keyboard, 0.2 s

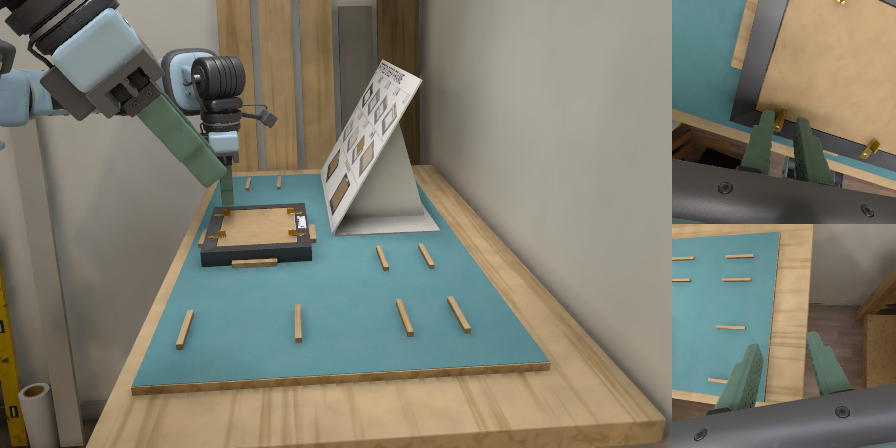R -106 105 442, 53 82 24, 34 5 -94, 42. L -201 308 1004, -1 100 1, 21 1 -98, 19. Base. Camera 384, -1 34 94, 100 2 0

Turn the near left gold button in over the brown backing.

L> d5 r17 s8 e2 l4 z25
